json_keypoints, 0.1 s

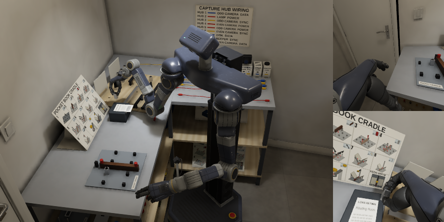R 260 -608 156, 24 11 -96, 50 -87 2, 15, tips 15 31 124, 24 60 126, 6 61 125, -10 43 56, -22 42 51. L 502 174 117, 15 -57 -80, -95 15 -28, 96, tips 15 12 123, 23 -106 124, 6 -106 125, -10 -40 66, -21 -39 60. Base. Camera 925 1011 1260, -44 -67 -60, -82 57 -5
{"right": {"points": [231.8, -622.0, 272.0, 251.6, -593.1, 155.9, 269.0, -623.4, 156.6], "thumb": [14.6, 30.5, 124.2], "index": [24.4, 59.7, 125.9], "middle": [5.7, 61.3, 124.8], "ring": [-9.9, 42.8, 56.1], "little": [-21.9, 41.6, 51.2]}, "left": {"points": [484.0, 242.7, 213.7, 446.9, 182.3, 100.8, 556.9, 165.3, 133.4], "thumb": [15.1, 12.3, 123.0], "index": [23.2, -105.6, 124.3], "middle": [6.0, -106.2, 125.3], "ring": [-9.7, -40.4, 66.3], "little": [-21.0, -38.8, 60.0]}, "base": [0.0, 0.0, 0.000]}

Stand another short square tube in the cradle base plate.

{"right": {"points": [259.8, -578.6, 278.9, 283.2, -554.4, 163.2, 293.8, -571.9, 163.6], "thumb": [16.7, 47.0, 118.8], "index": [21.9, 50.6, 122.8], "middle": [5.4, 54.1, 122.0], "ring": [-10.1, 42.3, 56.1], "little": [-21.3, 41.1, 51.4]}, "left": {"points": [484.0, 242.8, 213.7, 446.8, 182.2, 100.9, 556.8, 165.2, 133.4], "thumb": [15.0, 12.0, 123.1], "index": [22.6, -105.7, 124.2], "middle": [5.5, -106.2, 125.3], "ring": [-9.8, -40.6, 66.2], "little": [-21.4, -39.0, 60.6]}, "base": [0.1, 0.0, 0.000]}
